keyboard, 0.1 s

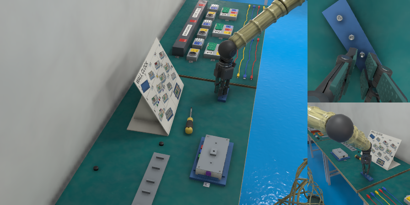R 341 1066 1596, -2 100 0, 44 1 -90, 18. Base. Camera 1105, 0 58 81, 100 0 0

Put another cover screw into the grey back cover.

> f1
